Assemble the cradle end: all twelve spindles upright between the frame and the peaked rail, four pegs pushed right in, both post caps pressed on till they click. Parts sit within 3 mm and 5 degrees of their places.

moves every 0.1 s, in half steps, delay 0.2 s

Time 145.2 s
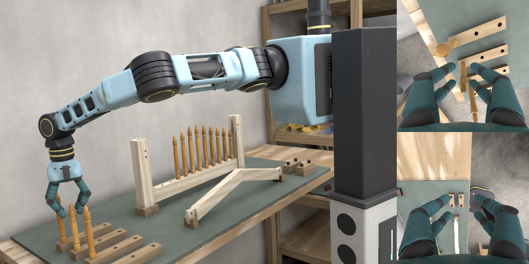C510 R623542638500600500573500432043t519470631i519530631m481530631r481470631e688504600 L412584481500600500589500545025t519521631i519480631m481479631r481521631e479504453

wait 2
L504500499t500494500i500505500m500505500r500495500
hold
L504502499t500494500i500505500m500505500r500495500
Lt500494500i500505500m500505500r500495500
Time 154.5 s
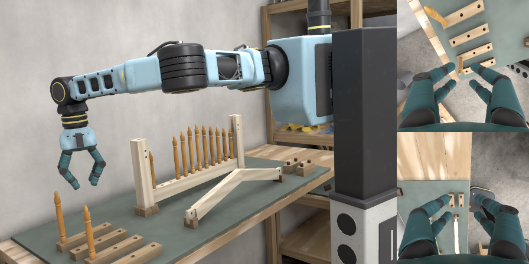C510 R623542638500600500573500432043t519470631i519530631m481530631r481470631e688504600 L426565470501600500590499543026t519521631i519479631m481479631r481521631e495501438

L503564501
L503540501
hold
hold
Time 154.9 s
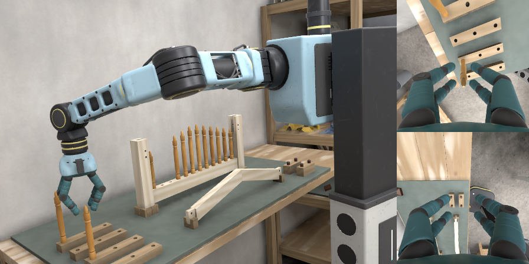C510 R623542638500600500573500432043t519470631i519530631m481530631r481470631e688504600 L426579468500600500589500545026t519521631i519479631m481479631r481521631e493503439

hold
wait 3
L503500501
hold
hold
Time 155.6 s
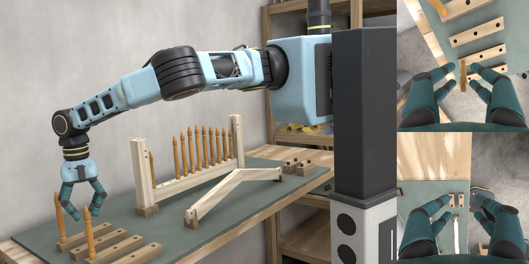C510 R623542638500600500573500432043t519470631i519530631m481530631r481470631e688504600 L426582468500600500589500545026t519521631i519479631m481479631r481521631e493503439

L502498499
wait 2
L502500499t500495500i500504500m500505500r500496500
L503502497
Lt500495500i500504500m500505500r500496500
L503502497t500495500i500504500m500505500r500496500
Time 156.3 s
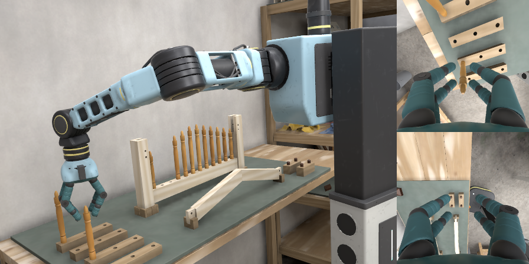C510 R623542638500600500573500432043t519470631i519530631m481530631r481470631e688504600 L426582468500600500589500545021t519518631i519481631m481481631r481519631e493503439

L502502499t500495500i500504500m500505500r500496500
Lt500495500i500504500m500505500r500496500
Lt500495500i500504500m500500499r500501500
Lt500495500i500504500m500499499r500501500
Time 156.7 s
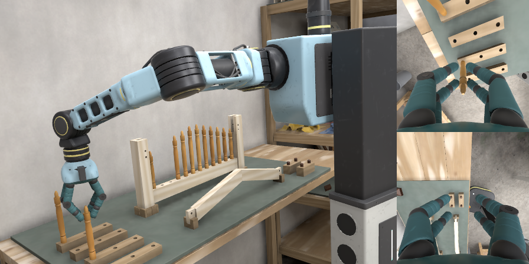C510 R623542638500600500573500432043t519470631i519530631m481530631r481470631e688504600 L426582468500600500589500545010t519512631i519485631m481486631r481515631e493503439

Lt500495500i500504500
Lt500496500i500504500
Li500504500
Li500504500
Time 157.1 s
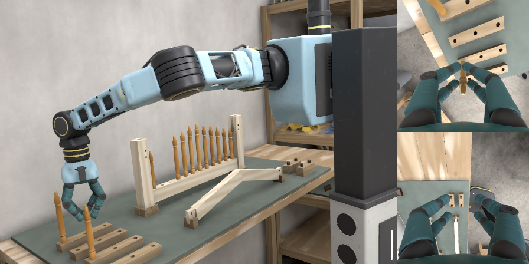C510 R623542638500600500573500432043t519470631i519530631m481530631r481470631e688504600 L426583468500600500589500545000t519506631i519490631m481485631r481517631e492503439

Li500505500m500499500
L502498499t500497498i500504498m500503499r500495498
L502494499t500495498i500505498m500505499r500493498
L502484499
L502458499
L504430499
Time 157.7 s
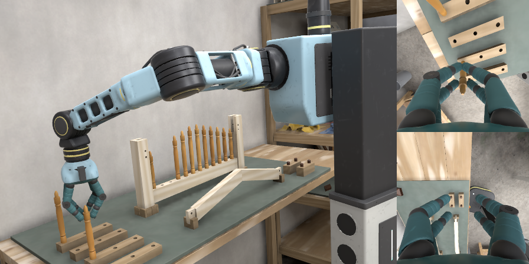C510 R623542638500600500573500432043t519470631i519530631m481530631r481470631e688504600 L426582468500600500589500545000t519505631i519492631m481486631r481515631e493503439

L507404502i500505498e517492488
L512390509502504499500e519496487
L535406532502512499500
L560436557499520498500t500497498i500504497
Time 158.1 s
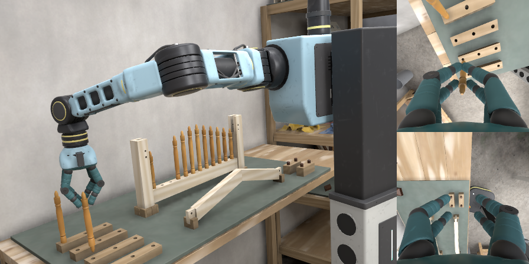C510 R623542638500600500573500432043t519470631i519530631m481530631r481470631e688504600 L426572468499600500589501545000t519504631i519492631m481485631r481514631e495502438

L580468578499526498500
L588486588499530498500i500504498
L591496591501532497500t500498499e507504495
L592498593501532497500
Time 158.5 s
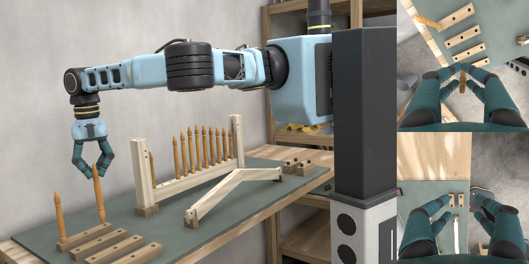C510 R623542638500600500573500432043t519470631i519530631m481530631r481470631e688504600 L435558477499600500593501536000t519504631i519491631m481485631r481514631e499500435

L583500598501532497500
L573500606501534497500
L553500615501534497500
L536500621501534497500
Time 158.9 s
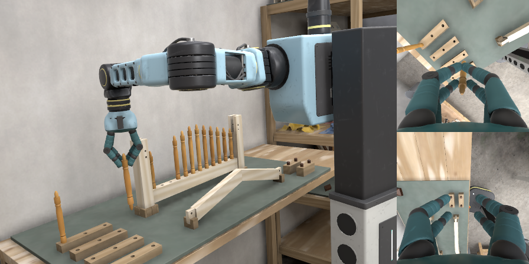C510 R623542638500600500573500432043t519470631i519530631m481530631r481470631e688504600 L450558494499600499599501516000t519504631i519491631m481485631r481514631e499500435

L535500623501534497500i500504498
L544498620502534499500
L562496610502534499500
L578492600502532499500
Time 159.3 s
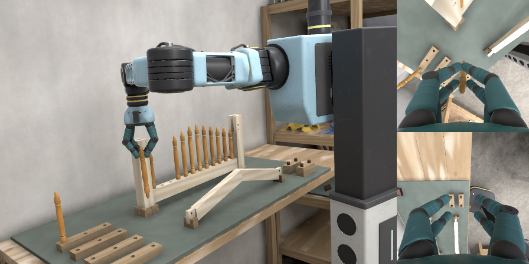C510 R623542638500600500573500432043t519470631i519530631m481530631r481470631e688504600 L458558516500600499600500495000t519504631i519491631m481485631r481514631e486501445

L586492593502532499500t500498499
L580494595502530499500
L546500600502526499500
L505504604502520499500
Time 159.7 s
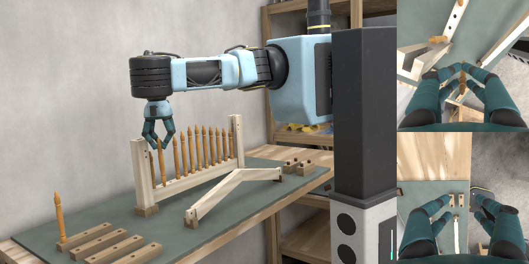C510 R623542638500600500573500432043t519470631i519530631m481530631r481470631e688504600 L471557535500600499597500474000t519504631i519491630m481485631r481514631e475504459

L460510597502512499500t500498499i500503498e472512595
L438516581502506499500
L439522555i500503499
L457526534
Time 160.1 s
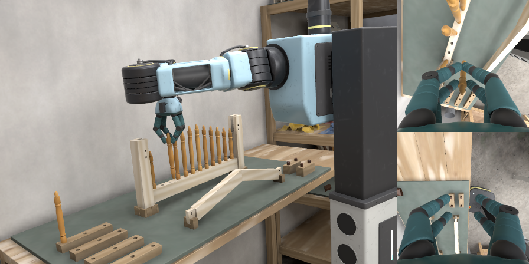C510 R623542638500600500573500432043t519470631i519530631m481530631r481470631e688504600 L474558554500600499592499461000t519504630i519492630m481485631r481514631e468508478

L477520514
L491510503
hold
hold
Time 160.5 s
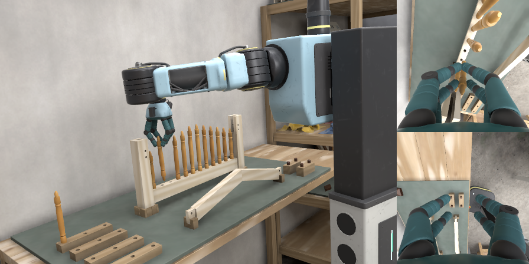C510 R623542638500600500573500432043t519470631i519530631m481530631r481470631e688504600 L465562562501600499592499461000t519504630i519491630m481485631r481514631e467509486

hold
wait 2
L499500496
hold
hold
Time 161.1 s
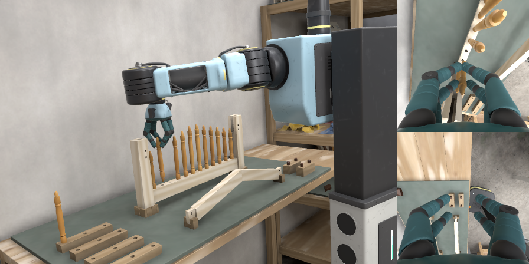C510 R623542638500600500573500432043t519470631i519530631m481530631r481470631e688504600 L465562562500600500592500461000t519504630i519491630m481485631r481514631e467509486

hold
L501500497501500502500
L503504497503500503500
L502506495504500505500
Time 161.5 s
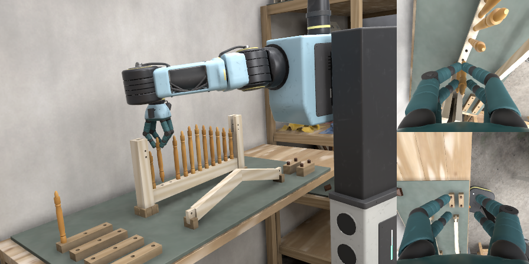C510 R623542638500600500573500432043t519470631i519530631m481530631r481470631e688504600 L464562562500600500592500461000t519504630i519491630m481485631r481514631e467509485

L502508495504500505500
L501514497
L501522497
L501528497
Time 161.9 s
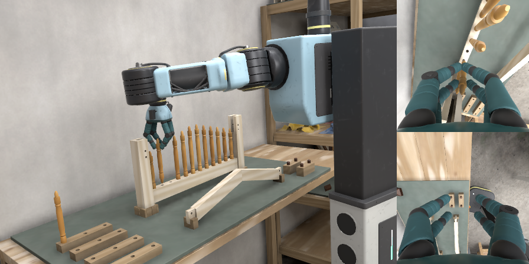C510 R623542638500600500573500432043t519470631i519530631m481530631r481470631e688504600 L465564562497600502592503461000t519504630i519491630m481485631r481514631e467509484

L501528497
L501518497
L501508497
hold
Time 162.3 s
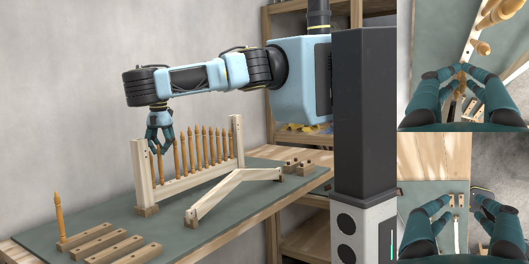C510 R623542638500600500573500432043t519470631i519530631m481530631r481470631e688504600 L465568562497600502592504461000t519504630i519491630m481485631r481514631e467510484

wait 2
L499496498t500503500i500500499m500502499r500498499
Lt500511501i500492501m500497500r500503500
L501490497t500516501i500488501m500494500r500506500
L502466499i500489501r500506500
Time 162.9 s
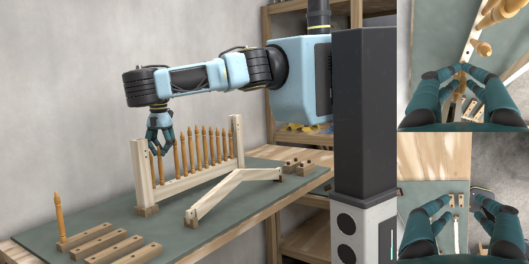C510 R623542638500600500573500432043t519470631i519530631m481530631r481470631e688504600 L465569562497600502592504461000t519505630i519491630m481485631r481514631e467511484

L500436500499500498500t500507500
L497408497497498497500
L490394489496496495500
L469408466496488495500i500500499
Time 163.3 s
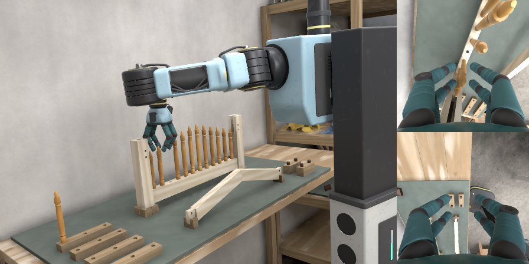C510 R623542638500600500573500432043t519470631i519530631m481530631r481470631e688504600 L465563562497600502592503461024t519521631i519480631m481480631r481520631e467510484

L443434442497480497500t500499500i500501500
L426464422499472498500
L416484413500468500500
L415496409498466501500
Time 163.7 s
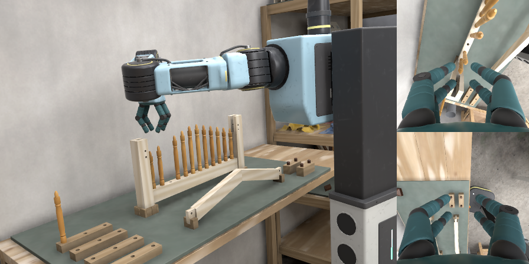C510 R623542638500600500573500432043t519470631i519530631m481530631r481470631e688504600 L460547557500600500594500467026t519521631i519479631m481479631r481521631e467506481

L413500410498468501500
L416504411498468501500
L416510411498468501500
L417520410498468501500
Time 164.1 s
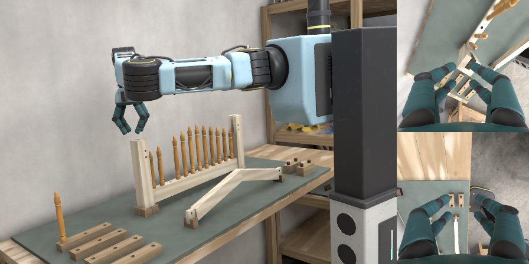C510 R623542638500600500573500432043t519470631i519530631m481530631r481470631e688504600 L444545541500600500599500487024t519520631i519480631m481479631r481521631e470505470

L418526412499468503500
L418532412501468502500
L419534414499468503500
L419534414499470503500
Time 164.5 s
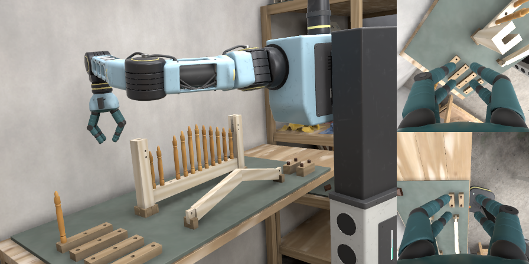C510 R623542638500600500573500432043t519470631i519530631m481530631r481470631e688504600 L429548525501600500600499507024t519520631i519480631m481479631r481521631e473505464

L419534414499470503500
L421534413499470503500
L421536415499470503500
L431546425499472503500
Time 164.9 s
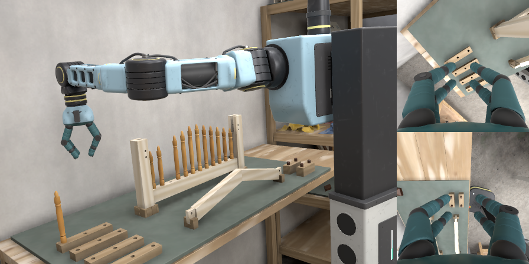C510 R623542638500600500573500432043t519470631i519530631m481530631r481470631e688504600 L413555510501600500596499526024t519520631i519480631m481479631r481521631e473505463

L445560439499478503500
L466574463499486503500
L483580483
L496576495
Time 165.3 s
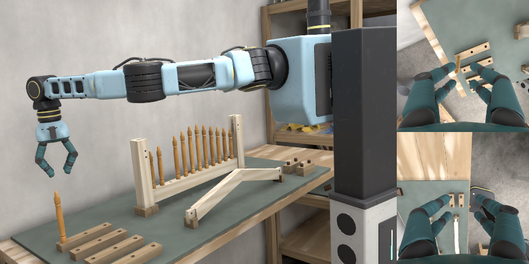C510 R623542638500600500573500432043t519470631i519530631m481530631r481470631e688504600 L401563496501600501590498543024t519520631i519480631m481479631r481521631e471507468

L502564499
L502540499
hold
hold
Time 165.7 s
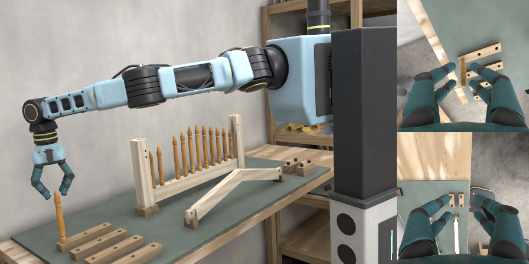C510 R623542638500600500573500432043t519470631i519530631m481530631r481470631e688504600 L398577493501600500589499545024t519520631i519480631m481479631r481521631e470510471

hold
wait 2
L504498501
hold
L504498501
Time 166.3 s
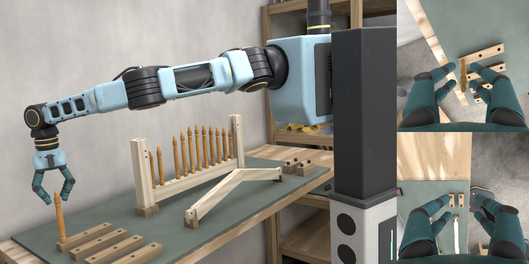C510 R623542638500600500573500432043t519470631i519530631m481530631r481470631e688504600 L398579494500600500589500545024t519520631i519480631m481479631r481521631e470511471

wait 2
L502498499
hold
Lt500495500i500506500m500505500r500496500
L502500499
L502502499t500495500i500506500m500505500r500496500
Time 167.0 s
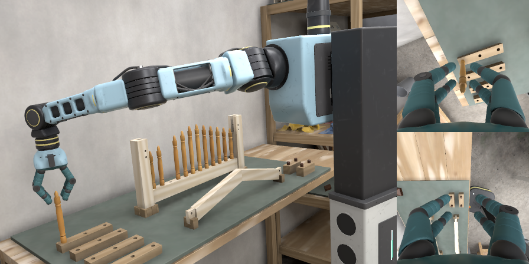C510 R623542638500600500573500432043t519470631i519530631m481530631r481470631e688504600 L398579494500600500589500545024t519520631i519480631m481480631r481521631e470511471

Lt500495500i500506500m500505500r500496500
Lt500495500i500506500m500505500r500496500
L504500499t500495500i500506500m500505500r500496500
Lt500494500i500506500m500500499r500501500
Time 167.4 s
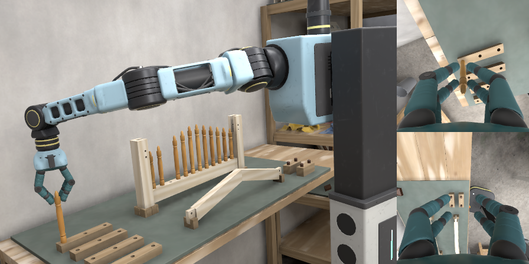C510 R623542638500600500573500432043t519470631i519530631m481530631r481470631e688504600 L398580494500600500589500545009t519513631i519488631m481486631r481516631e470511471

Lt500494500i500506500m500500499r500501500
Lt500499499i500502499m500503499r500497499
Lt500497498i500506497m500509498r500492498
Lt500498498i500504497m500507498r500493498
